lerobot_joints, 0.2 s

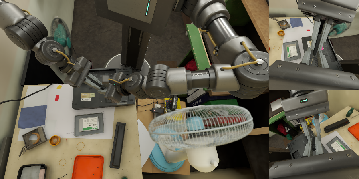R joints 109 29 -119 115 -20 11 -90, 481 -15 958, -1 71 -71, 100 1 0, 10. L joints 104 29 -113 114 -25 8 88, 483 5 943, 0 -71 -71, -100 0 0, 24. Torso joints 665. Base. Camera 681 157 1529, -38 -3 -92, -32 94 10
{"right_j1.pos": 109.4, "right_j2.pos": 29.1, "right_j3.pos": -119.0, "right_j4.pos": 114.7, "right_j5.pos": -20.2, "right_j6.pos": 10.6, "right_j7.pos": -89.8, "right_grip.pos": 9, "left_j1.pos": 104.0, "left_j2.pos": 28.9, "left_j3.pos": -113.5, "left_j4.pos": 113.6, "left_j5.pos": -24.9, "left_j6.pos": 8.3, "left_j7.pos": 88.5, "left_grip.pos": 22, "t1.pos": 665.3, "forward.pos": 0.0, "left.pos": 0.0, "turn_left.pos": 0.0}

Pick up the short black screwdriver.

{"right_j1.pos": 109.0, "right_j2.pos": 29.3, "right_j3.pos": -119.4, "right_j4.pos": 114.9, "right_j5.pos": -20.8, "right_j6.pos": 10.3, "right_j7.pos": -89.0, "right_grip.pos": 0, "left_j1.pos": 107.4, "left_j2.pos": 32.6, "left_j3.pos": -113.0, "left_j4.pos": 116.0, "left_j5.pos": -27.3, "left_j6.pos": 11.0, "left_j7.pos": 89.8, "left_grip.pos": 35, "t1.pos": 665.3, "forward.pos": 0.2, "left.pos": 0.0, "turn_left.pos": 0.0}
